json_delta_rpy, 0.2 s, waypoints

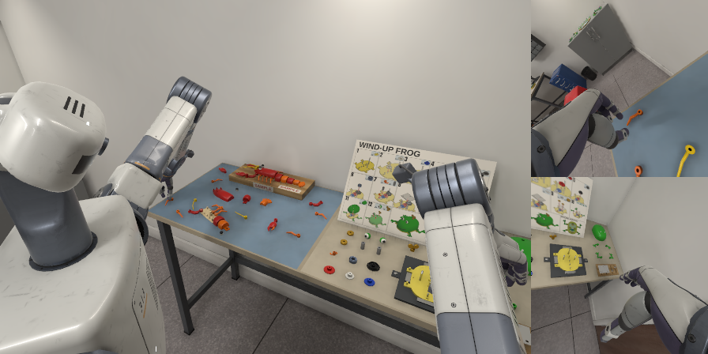R 633 -129 288, 0 0 -100, 100 0 0, 96, tips 15 -12 123, 21 106 124, 4 106 125, -13 107 122, -28 104 102. L 127 738 47, 1 0 -100, 66 -75 0, 9, tips 15 -30 124, 15 -64 126, 6 -44 74, -10 -40 66, -21 -39 59. Base. Camera 228 -386 685, 24 85 -48, 96 -29 -3

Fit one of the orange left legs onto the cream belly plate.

{"right": {"position": {"x": -0.4, "y": 0.2, "z": 0.3}}, "left": {"position": {"x": -10.8, "y": 5.7, "z": -1.0}, "rotation": {"roll": -0.1, "pitch": 0.7, "yaw": 11.5}, "thumb": {"thumb_x": 0.1, "thumb_y": 0.2, "thumb_z": 0.0}, "index": {"index_x": -0.1, "index_y": -0.8, "index_z": 0.1}, "middle": {"middle_x": 0.0, "middle_y": 0.1, "middle_z": 0.0}, "ring": {"ring_x": 0.0, "ring_y": 0.1, "ring_z": -0.1}, "little": {"little_x": 0.2, "little_y": -0.2, "little_z": -0.4}}, "base": {"forward": -0.1, "left": -0.1, "turn_left": 0.0}}
